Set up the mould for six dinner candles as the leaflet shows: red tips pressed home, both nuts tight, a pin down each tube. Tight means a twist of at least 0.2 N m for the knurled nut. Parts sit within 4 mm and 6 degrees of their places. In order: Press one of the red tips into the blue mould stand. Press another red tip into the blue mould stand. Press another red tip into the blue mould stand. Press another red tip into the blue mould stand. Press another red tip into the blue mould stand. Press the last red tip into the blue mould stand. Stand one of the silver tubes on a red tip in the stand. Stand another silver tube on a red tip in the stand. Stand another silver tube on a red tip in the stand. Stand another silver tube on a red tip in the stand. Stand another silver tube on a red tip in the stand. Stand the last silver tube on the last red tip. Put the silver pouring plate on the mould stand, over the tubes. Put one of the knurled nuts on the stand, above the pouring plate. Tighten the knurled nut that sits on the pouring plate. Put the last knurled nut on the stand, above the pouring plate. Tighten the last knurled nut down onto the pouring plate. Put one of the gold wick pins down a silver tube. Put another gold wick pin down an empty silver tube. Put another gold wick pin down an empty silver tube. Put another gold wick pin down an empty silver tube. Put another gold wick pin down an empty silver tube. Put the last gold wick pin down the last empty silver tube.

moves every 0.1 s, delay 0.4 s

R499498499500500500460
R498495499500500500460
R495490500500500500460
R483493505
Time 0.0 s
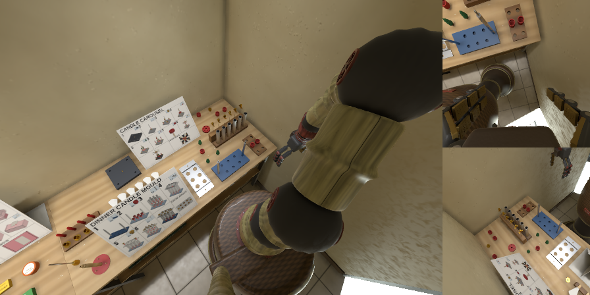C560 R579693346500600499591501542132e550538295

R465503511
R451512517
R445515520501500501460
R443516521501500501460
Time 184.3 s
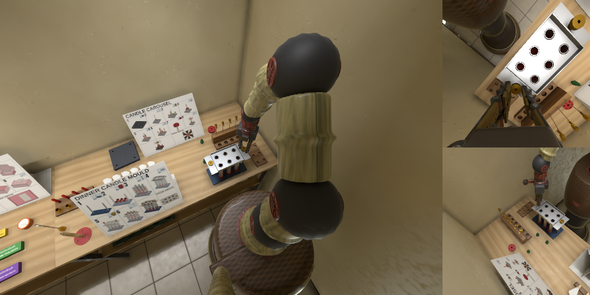C560 R529707369500600500417500556025e532549314

R501498498501561500500
R501498498500561501500
R501498498500561501500
R500498498500562501500
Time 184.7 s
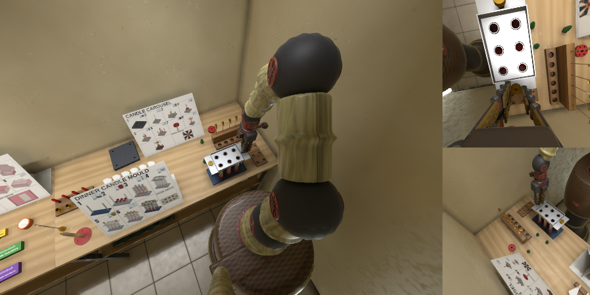C560 R529707369500600500481500598025e532549314

R500498498500562501500
R500498498500561501500
R499498498500561501500
R499498498500561501500
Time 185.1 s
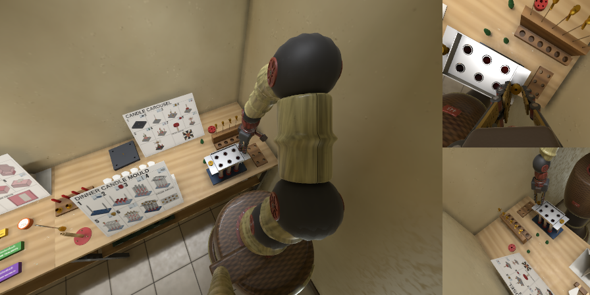C560 R529707368500600500565500576025e532549313

R499498498500561501500
R498498499500561501500
R498498499500561501500
R498498499500561501500
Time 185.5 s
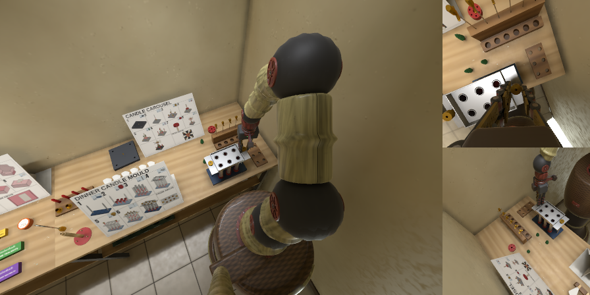C560 R528707368500600500599500486025e531549313

R498498500501562501500
R498498500501562501500
R499498501501561501500
R499498501501561501500
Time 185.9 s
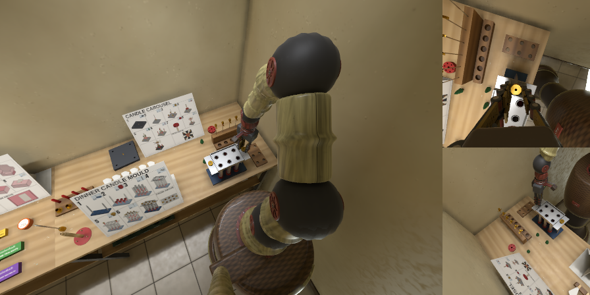C560 R528707368501600500560500420025e531549313

R499498501501561501514
R500498501501561501509
R500498501501557500500
R500498501501537500500
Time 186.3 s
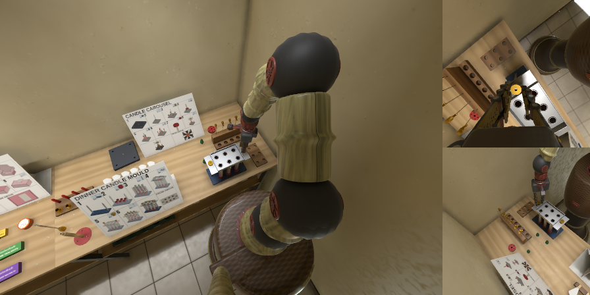C560 R528707368500600500475500403025e531549314

hold
R501499499500502501500
hold
R500499499500500500500
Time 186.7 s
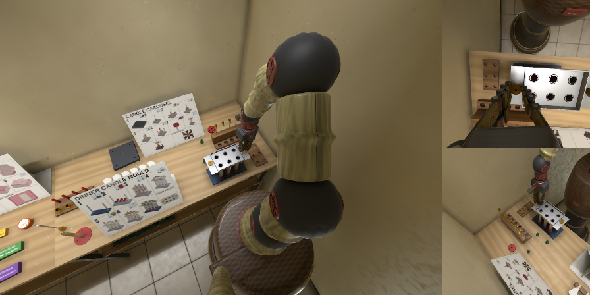C560 R528707369501600500407501464026e531549314

hold
hold
hold
hold
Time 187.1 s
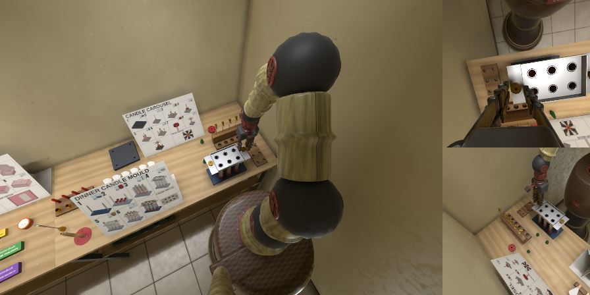C560 R528707369500600500405500469034e531549314

R501498498
hold
R501498498
hold
hold
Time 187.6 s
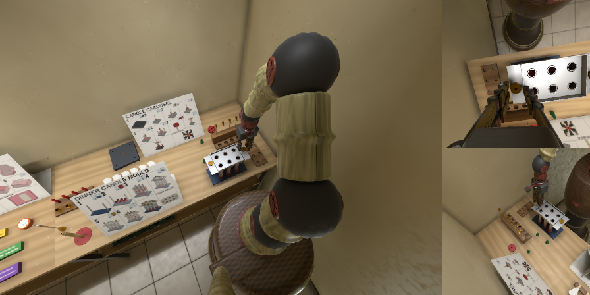C560 R528707369500600500405500469034e531549314

hold
R500499499500475500500
R499499498500450500500
R499498498500440499500
R500498498500439499500
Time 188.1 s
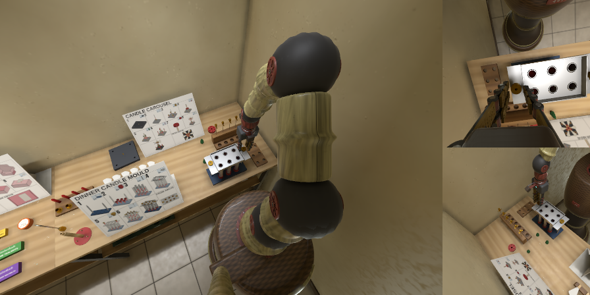C560 R528707369500600500405500469034e531549314

R500498498500439500500
R500499497500439500500
R501499498500439500500
R501499498500439499500
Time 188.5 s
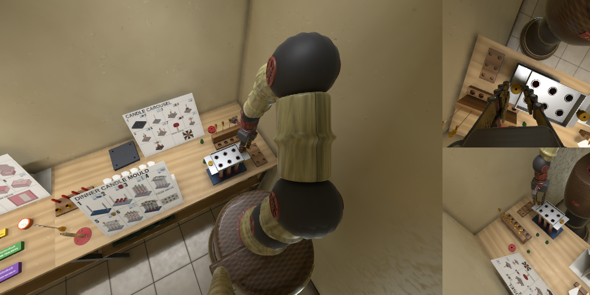C560 R528707369501600500446500416034e531549314

R501498498500439499500
R501498498500439500500
R502498498500439500500
R502499499500439499500
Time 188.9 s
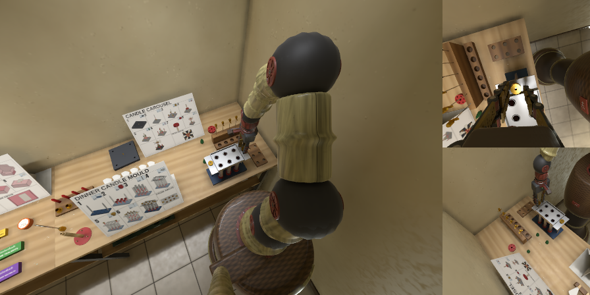C560 R528707368500600500532500405034e531549314

R502499499500438499500
R501499499500438500500
R501499500500439500500
R501499500500439499500
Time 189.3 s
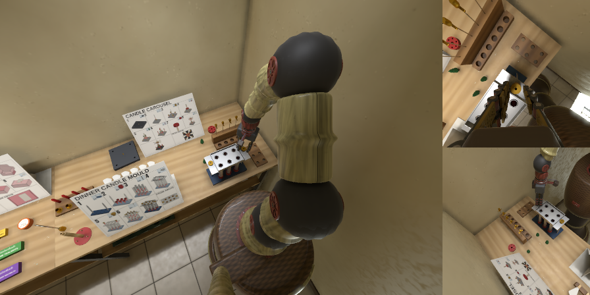C560 R528707368500600500597500477034e531548313

R501498500500439499500
R501498500500439499500
R501498500500439500500
R500499500500439500500
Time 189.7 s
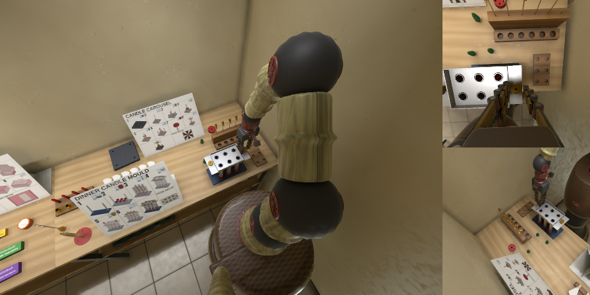C560 R529707368500600500579500562034e532549314

R500499500501439500500
R500498500501439499500
R500498500500439499500
R499498500500439499487
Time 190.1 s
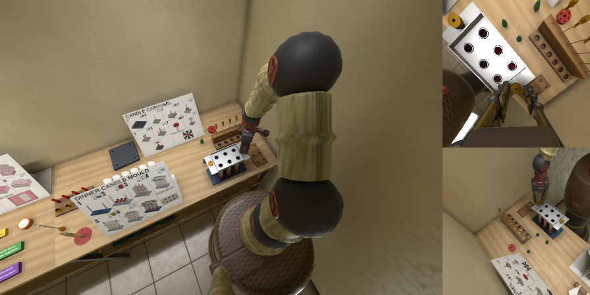C560 R529707368500600500512500599034e532549314

R498499500500439500500
R499499499500443500500
R500499499500464500500
R500498499500486500500
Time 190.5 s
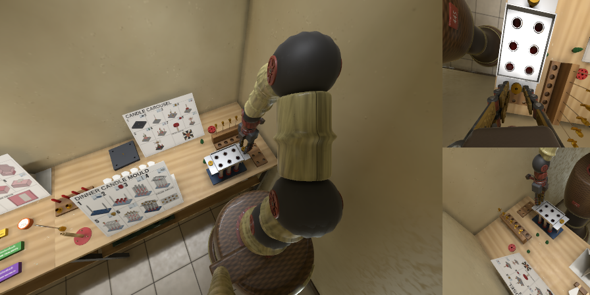C560 R529707369500600500430500571034e532549314

hold
hold
R500498499500501500492
hold
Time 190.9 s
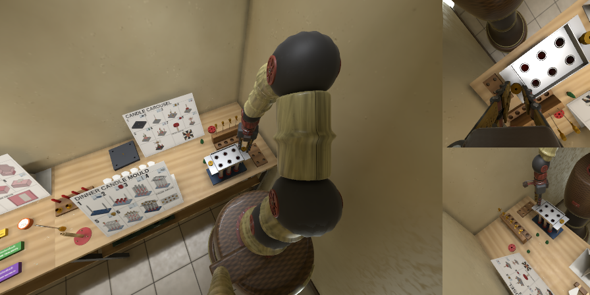C560 R528707369500600500401500513026e531549314

hold
R501498499501525500500
R501498498501550500500
R501498498500560501500
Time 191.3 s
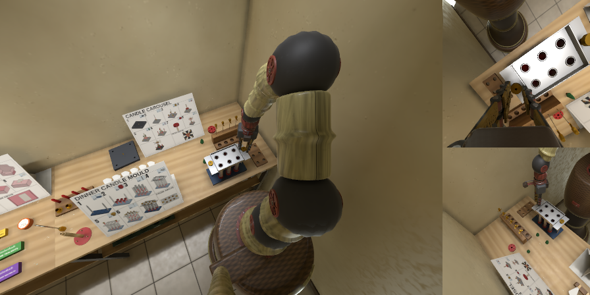C560 R528707369500600500401500514026e531549314

R501498498500560501500
R501498498500561501500
R501498498500561501500
R501498498501561501504
